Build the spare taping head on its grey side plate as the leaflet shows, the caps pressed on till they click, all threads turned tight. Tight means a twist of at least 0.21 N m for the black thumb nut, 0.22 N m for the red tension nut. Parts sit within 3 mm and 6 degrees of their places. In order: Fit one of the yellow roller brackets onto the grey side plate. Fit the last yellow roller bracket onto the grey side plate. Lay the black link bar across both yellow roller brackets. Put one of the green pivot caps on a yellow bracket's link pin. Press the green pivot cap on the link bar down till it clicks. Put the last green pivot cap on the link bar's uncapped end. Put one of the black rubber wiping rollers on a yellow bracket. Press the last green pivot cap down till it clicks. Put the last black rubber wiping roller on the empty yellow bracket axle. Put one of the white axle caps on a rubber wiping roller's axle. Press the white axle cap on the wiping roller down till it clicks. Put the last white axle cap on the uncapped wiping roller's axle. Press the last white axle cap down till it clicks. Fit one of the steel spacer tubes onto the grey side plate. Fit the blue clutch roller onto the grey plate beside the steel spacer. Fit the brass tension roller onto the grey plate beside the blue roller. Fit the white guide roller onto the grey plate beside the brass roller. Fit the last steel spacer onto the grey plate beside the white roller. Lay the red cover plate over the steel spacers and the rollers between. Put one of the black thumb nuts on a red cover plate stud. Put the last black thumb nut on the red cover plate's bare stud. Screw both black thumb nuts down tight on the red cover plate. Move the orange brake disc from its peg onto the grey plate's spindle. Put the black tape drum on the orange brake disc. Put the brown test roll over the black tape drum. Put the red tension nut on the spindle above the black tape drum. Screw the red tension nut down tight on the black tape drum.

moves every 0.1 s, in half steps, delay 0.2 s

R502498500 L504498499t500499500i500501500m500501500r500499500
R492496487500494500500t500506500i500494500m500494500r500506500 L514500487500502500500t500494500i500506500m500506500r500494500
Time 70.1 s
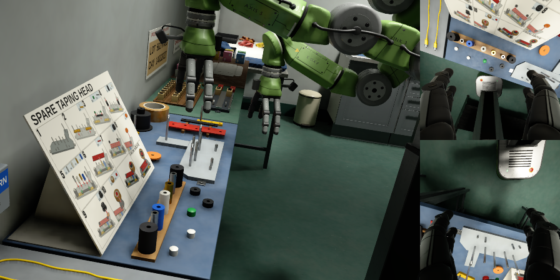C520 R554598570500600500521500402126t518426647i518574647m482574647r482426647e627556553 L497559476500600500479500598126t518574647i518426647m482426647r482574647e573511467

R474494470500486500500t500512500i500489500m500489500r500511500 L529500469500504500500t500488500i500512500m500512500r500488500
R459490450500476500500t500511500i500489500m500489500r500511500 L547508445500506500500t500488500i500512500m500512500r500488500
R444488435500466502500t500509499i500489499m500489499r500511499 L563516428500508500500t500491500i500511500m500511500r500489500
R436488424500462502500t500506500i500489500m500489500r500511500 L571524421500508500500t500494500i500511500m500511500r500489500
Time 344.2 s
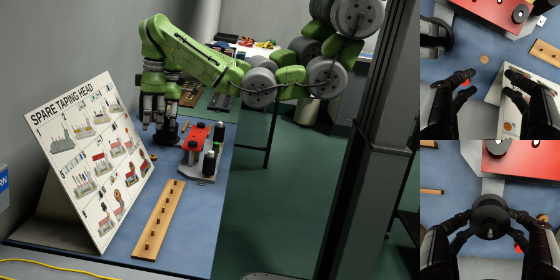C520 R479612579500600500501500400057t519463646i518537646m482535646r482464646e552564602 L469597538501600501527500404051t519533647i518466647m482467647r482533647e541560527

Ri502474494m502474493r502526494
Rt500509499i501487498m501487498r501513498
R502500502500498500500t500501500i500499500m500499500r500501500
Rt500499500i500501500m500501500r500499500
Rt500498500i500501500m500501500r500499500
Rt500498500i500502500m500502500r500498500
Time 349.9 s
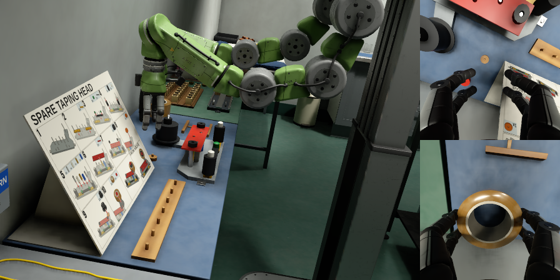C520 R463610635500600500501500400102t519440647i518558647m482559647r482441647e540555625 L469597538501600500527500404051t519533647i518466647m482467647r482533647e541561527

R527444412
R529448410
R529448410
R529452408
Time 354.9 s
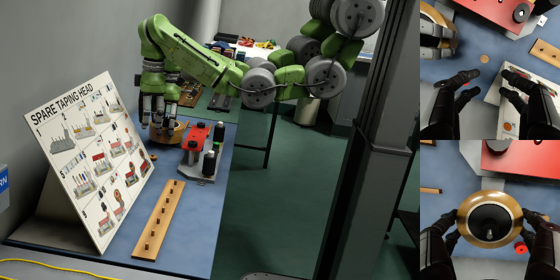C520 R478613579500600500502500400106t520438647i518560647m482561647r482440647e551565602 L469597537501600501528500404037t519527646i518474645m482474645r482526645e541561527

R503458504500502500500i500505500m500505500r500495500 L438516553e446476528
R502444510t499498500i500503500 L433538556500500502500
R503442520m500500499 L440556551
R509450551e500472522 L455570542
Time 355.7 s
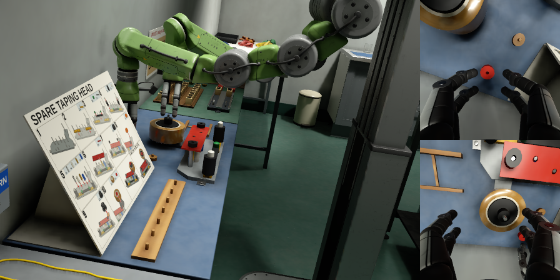C520 R480598590500600500501500400116t519433647i518566647m482565647r482434647e553559606 L448613555501600500527500404044t519530647i518470647m482470647r482530647e523551536

R513492607e512486543 Le496498501
R512498603
R513500597
R511506577
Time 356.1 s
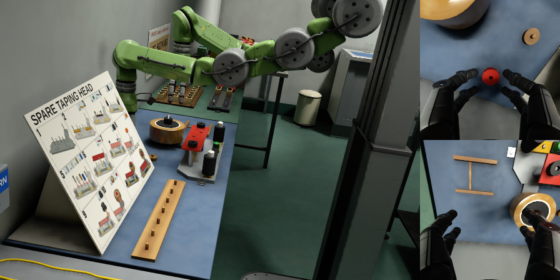C520 R483595614500600499501499400116t519433647i518566647m482566647r482434647e557555616 L448619556501600500527500404044t519530647i518470647m482470647r482530647e522551537

R507510552
R504506524
R503500506
hold
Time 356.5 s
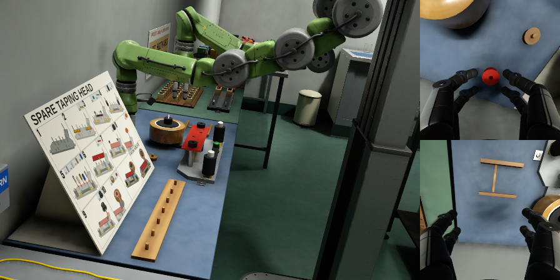C520 R485597631500600499501499400116t519433647i518566647m482566647r482434647e559555623 L448619556500600500527500404044t519530647i518470647m482470647r482530647e523552537

hold
hold
hold
hold
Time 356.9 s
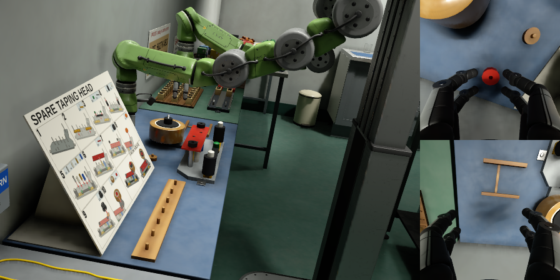C520 R485597632500600500501500400116t519433647i518566647m482566647r482434647e559555623 L448619556500600500527500404044t519530647i518470647m482470647r482530647e523552537

R502498498
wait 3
L504506497t500495500i500505500m500505500r500495500
L506516497
L506522497t500495500i500505500m500505500r500495500
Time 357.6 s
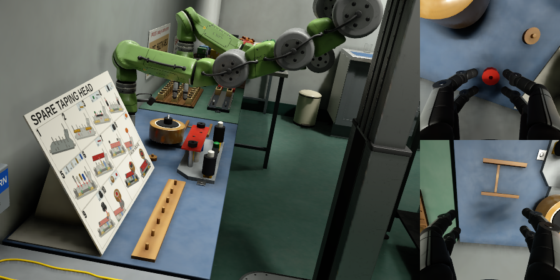C520 R485597631500600500501500400116t519433647i518566647m482566647r482434647e559555623 L448619556500600500527500404044t519530647i518470647m482470647r482530647e523552537

L504522497t500494500i500506500m500505500r500495500
L504516497t500495500i500505500m500505500r500495500
L502508500t500495500i500506500m500505500r500495500
L504504499t500495500i500506500m500505500r500495500
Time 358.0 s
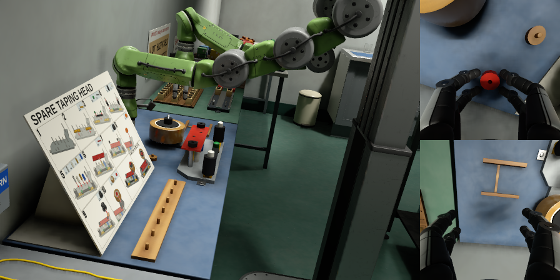C520 R485597631500600500501500400116t519433647i518566647m482566647r482434647e559555623 L448624555500600500527500404032t519524647i518476647m482476647r482525647e522552537

L504500499t500495500i500506500m500505500r500495500
Lt500495500i500506500m500505500r500495500
Lt500495500i500506500m500505500r500495500
Lt500499500i500501500m500501500r500494500
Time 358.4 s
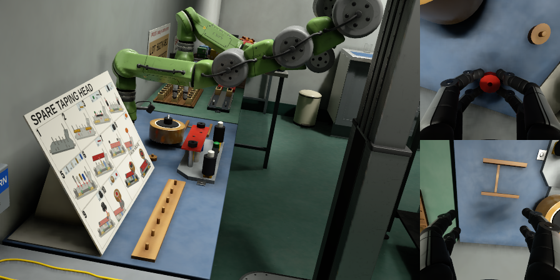C520 R485597631500600500501500400116t519433647i518566647m482566647r482434647e559555623 L448626555500600500527500404019t519517647i518483647m482481647r482519647e522551537

Lt500497498i500505498m500505498r500495498
L506496499t500492496i500511495m500511495r500490495
L509484503500496500500t500488495i500518492m500518492r500485493
L514466508500492500500r500484494
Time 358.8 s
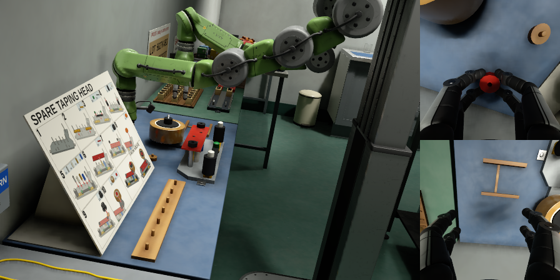C520 R485597631500600500501500400116t519433647i518566647m482566647r482434647e559555623 L448625555500600500527500404015t519515647i518485647m482483647r482516647e522551537

L527448518500484500500m500516494r500485494
L541438527500474500500
R504498499 L549438534500466500500
L554442539500462498500
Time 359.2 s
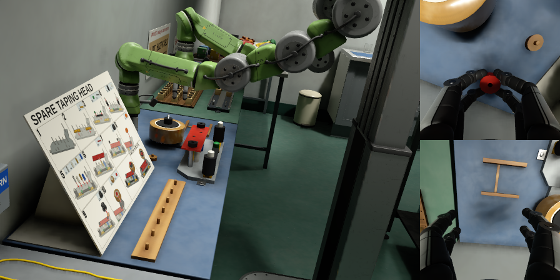C520 R485597631500600500501500400116t519433647i518566647m482566647r482434647e559555623 L450619557500600500533500406010t519513646i518487646m482486646r482515646e526555537

L554448541500462498500
L552454540500462498500
L554458539500462498500
L554460539500462498500
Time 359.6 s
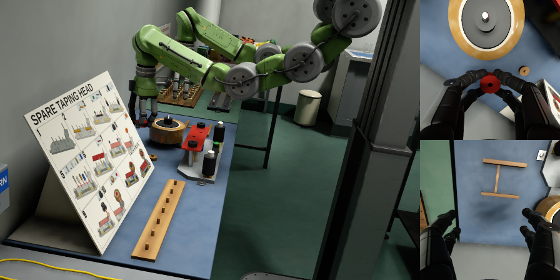C520 R485597631500600500501500400116t519433647i518566647m482566647r482434647e559555623 L461607566499600500557501418010t519513646i518487646m482486646r482515646e533560540

L554466541500462498500
L552474540500464498500
L542492531500470498500
L530508519500480498500
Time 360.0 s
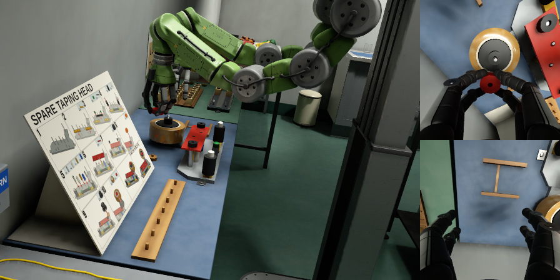C520 R485597631500600500501500400116t519433647i518566647m482566647r482434647e559555623 L472599574500600500578501438010t519513646i518487646m482486646r482515646e539562544

L516508509500490500500
hold
hold
hold
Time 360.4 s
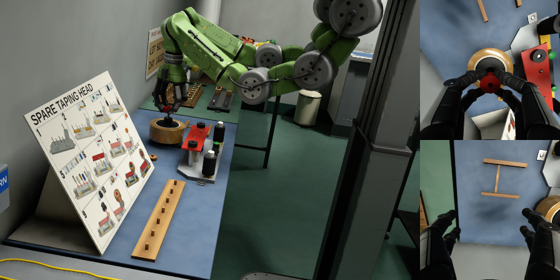C520 R485597632500600500501500400116t519433647i518566647m482566647r482434647e559555623 L479599579500600500587500451010t519513646i518487646m482486646r482515646e543564546

L504498497
hold
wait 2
L504500499500500498500
L506504499
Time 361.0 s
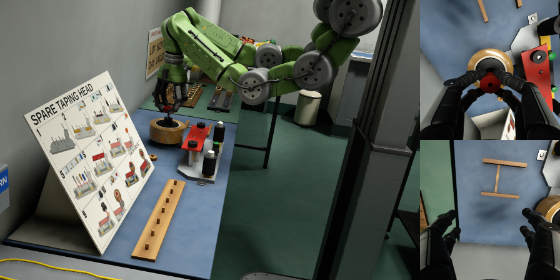C520 R485597632500600500501500400116t519433647i518566647m482566647r482434647e559555623 L479599579500600500587500451010t519513646i518487646m482486646r482515646e543564546

L504504499
L504504499
L502504500e500496500
L502506498
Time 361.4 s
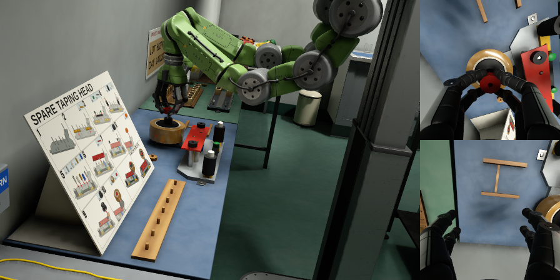C520 R485597632500600500501500400116t519433647i518566647m482566647r482434647e559555623 L479600580501600500587499451010t519513646i518487646m482486646r482515646e543564546

L504508497t498490496i501515494m501514494r501484493
L504510497i501515494m501515494r501484493
L502504500
Li501515494m501515494r501485494
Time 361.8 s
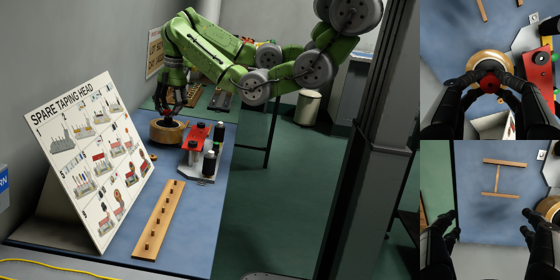C520 R485597631500600500501500400116t519433647i518566647m482566647r482434647e559555623 L479602579501600500587499451010t519513646i518487646m482486646r482515646e543564545

Lt499490496i501515494m501515494r501484494
Li501515494m501515494r501485494
Li501515494m501515494r501484494
Li501515494m501515494r501484493
Li501515494m501515494r501484493
Li501515494m501515494r501484493
Lt499489495i501516493m501517493r501483492
L502498498t499488495i501517493m501518493r501481492
L502500498500508502500i501518492m501518492r501481492
L502500498500544502500i501518492m501518492r501481492
L502500498500584500500i501518492m501518492r501481491
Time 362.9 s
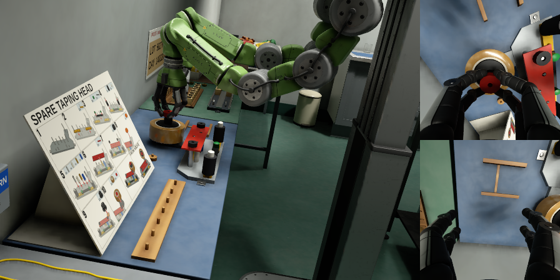C520 R485597631500600500501500400116t519433647i518566647m482566647r482434647e559555623 L479602579501600500587499450010t519513646i518487646m482486646r482515646e543565545

L502500498500602500500i501518492m501518492r501481491
L502500498500606500500i501518492m501518492r501481491
L502498498500608500500i501518493m501518493r501481492
L502498498500608502500i501518492m501518492r501481492
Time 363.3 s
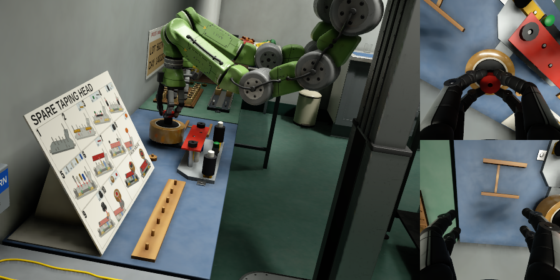C520 R485597632500600500501500400116t519433647i518566647m482566647r482434647e559555623 L479602579500600500542500409010t519513646i518487646m482486646r482515646e544564545

L502500498500608502500i501518492m501518492r501481492
L502498498500606500500i501518492m501518492r501481492
L502498500500606500500i501518492m501518492r501481492
L502498500500606500500i501518492m501518492r501481492
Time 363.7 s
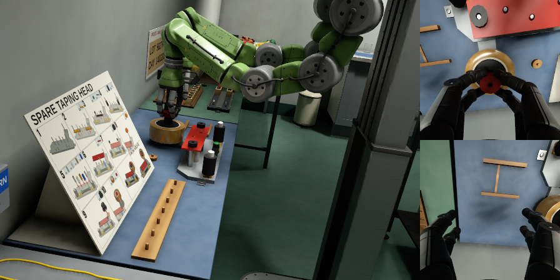C520 R485597632500600500501500400116t519433647i518566647m482566647r482434647e559555623 L479602579500600500463500407010t519513646i518487646m482486646r482514646e545561544

L502498500500608502500i501518492m501518492r501481492
L502498500502608502500i501518492m501518492r501481492
L502498500500606500500i501518492m501518492r501481492
L502498500500606500500i502518492m502518492r502481492
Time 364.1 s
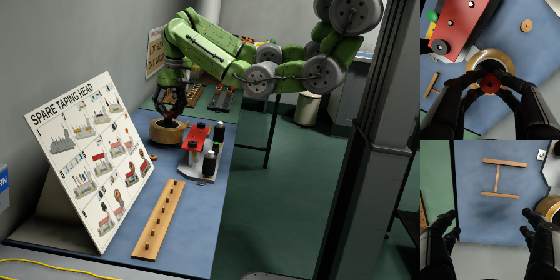C520 R485597631500600500501500400116t519433647i518566647m482566647r482434647e559555623 L479602579500600500412500453010t519513646i518487646m482486646r482514646e545558544

L502498500500608500500i502518492m502518492r502481492
L502498500502608500500i502518492m502518492r502481492
L502498500502606500500i502518492m502518492r502481492
L502498500500606502500i502518492m502518492r502481492
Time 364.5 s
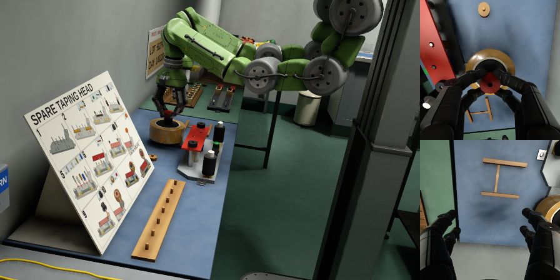C520 R485597631500600500501500400116t519433647i518566647m482566647r482434647e559555623 L479602579501600500409501540010t519513646i518487646m482486646r482514646e546555544

L504498499500606502500i502518492m502518492r502481492
L504498499500606500500i502518492m502518492r502481492
L504498499502606500500i502518492m502518492r502481492
L504498499502606500500i502518492m502518492r502481492
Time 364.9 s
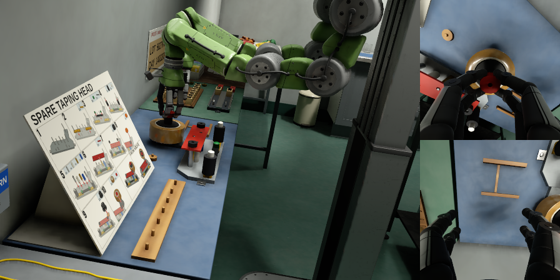C520 R485597631500600500501500400116t519433647i518566647m482566647r482434647e559555623 L479602579500600500456500590010t519513646i518487646m482486646r482515646e547552543

L504498499500608500500i502518492m502518492r502481492
L504498499500608500500i502518492m502518492r502481491
L504498499500606500500i502518492m502518492r502481491
L504498497500600500500i502518492m502518492r502481492
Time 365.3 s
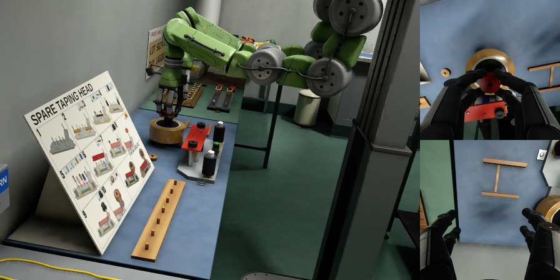C520 R485597631500600500501500400116t519433647i518566647m482566647r482434647e559555623 L479603579500600500544500590010t519513646i518487646m482486646r482514646e547548543

L504498497500562500500i502518492m502518492r502481492
L504498497500522500500i502518492m502518492r502481492
Li502518492m502518492r502481492
Li502518492m502518492r502481492
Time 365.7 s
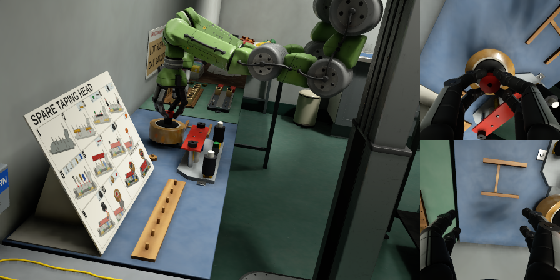C520 R485597632500600500501500400116t519433647i518566647m482566647r482434647e559555623 L479603579500600500586500551010t519513646i518487646m482486646r482514646e548545543

Lt499491496i501514494m501514494r501486494
Lt500497499i501505498m501505498r501495498
L504498497500498500500t500501500i500499500m500499500r500501500
Lt500501500i500499500m500499500r500501500
L504500497500498500500t500502500i500499500m500499500r500502500
Lt500502500i500498500m500498500r500502500
L502500498500492500500t499506500i500494500m500495500r500506500
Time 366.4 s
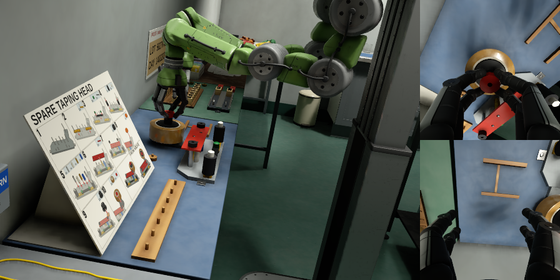C520 R485597632500600500501500400116t519433647i518566647m482566647r482434647e559555623 L479602579500600500586500551013t519514646i518485646m482484646r482516646e548545543

L502498498500454500500t499509500i500491500m500492500r500508500
L502498498500412500500i500491500r500505500
L502498500500394500500t500504500i500496500m500497500
L502498500500390500500
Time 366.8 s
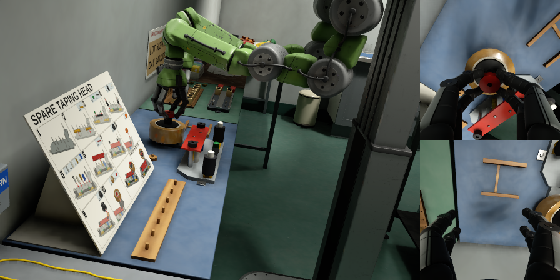C520 R485597631500600500501500400116t519433647i518566647m482566647r482434647e559555623 L479603579500600500577500564024t519520646i518480647m482480646r482521646e547546543

L502498500500390500500i500501500
L502498498500390500500
L502498498500390500500
L502500498500390500500
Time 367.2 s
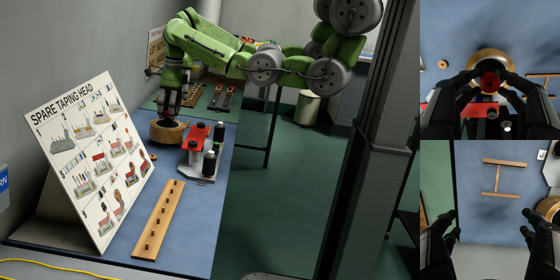C520 R485597631500600500501500400116t519433647i518566647m482566647r482434647e559555623 L479603579500600500517500599032t519524646i518476647m482476646r482523646e547550543

L504500499500392500500
L502498500500392500500
L502498500500390500500
L502498498500390500500
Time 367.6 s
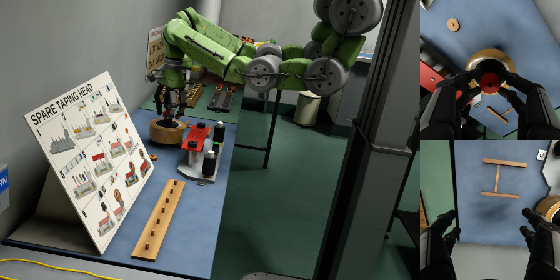C520 R485597631500600500501500400116t519433647i518566647m482566647r482434647e559555623 L479603579500600500431500572032t519524646i518476647m482476646r482523646e546554543

L502498498500390500500
L502498500500390500500
L504500499500390498500
L504500497500392498500
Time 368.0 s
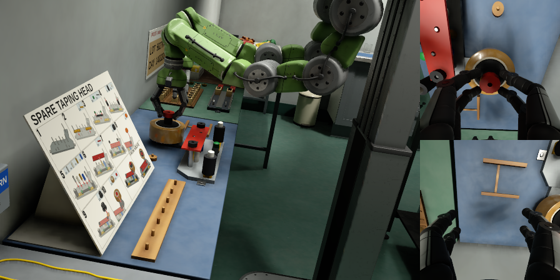C520 R485597632500600500501500400116t519433647i518566647m482566647r482434647e559555623 L479602579500600500400500498032t519524646i518476647m482476646r482523646e546558544

L502498498500392500500
L502498500500390500500
L502498500500390500500
L502498498500390500500
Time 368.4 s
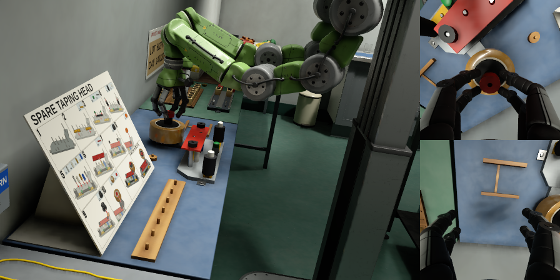C520 R485597632500600500501500400116t519433647i518566647m482566647r482434647e559555623 L479603579500600500434500425032t519524646i518476647m482476646r482523646e545561544

L502498498500390500500
L502498500500390500500
L502498500500390500500
L504498497500390500500
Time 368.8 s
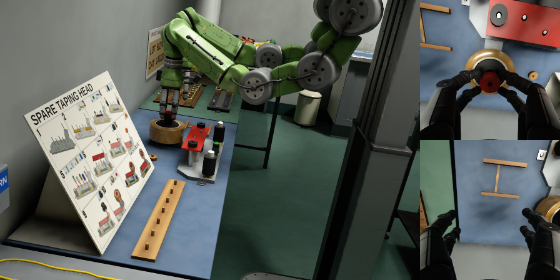C520 R485597632500600500501500400116t519433647i518566647m482566647r482434647e559555623 L479603579500600500511500401032t519524646i518476647m482476646r482523646e544563545

L504498497500390500500
L502498498500392500500e494500501
L502498498500392500500
Re496502501 L504500497500390500500e498498500
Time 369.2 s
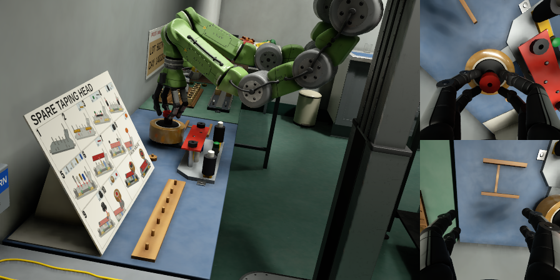C520 R485597632500600500501500400116t519433647i518566647m482566647r482434647e559555623 L479603579500600500581500442032t519524646i518476647m482476646r482523646e544566545

L502498500500390500500
L502498500500398500500
L502498498500436500500
hold
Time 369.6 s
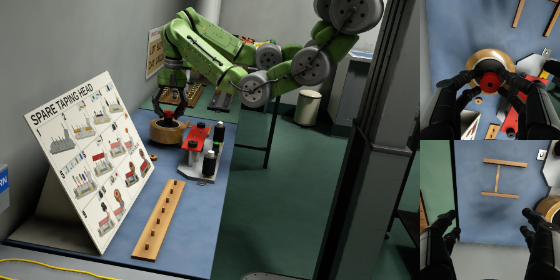C520 R485597632500600500501500400116t519433647i518566647m482566647r482434647e559555623 L479603579501600500598500520032t519524646i518476647m482476646r482523646e543566545

hold
L504498499500500502500
hold
hold
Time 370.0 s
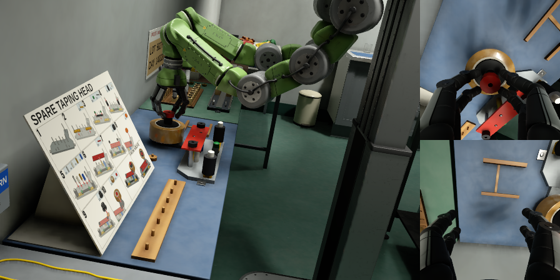C520 R485597632500600500501500400116t519433647i518566647m482566647r482434647e559555623 L479603579501600500589499546032t519524646i518476647m482476646r482523646e543566545

Lt500498500i500503500m500502500r500498500
L502498498500502500500t500496500i500505500m500505500r500496500
Lt500496500i500505500r500496500
Lt500496500i500505500m500505500r500496500
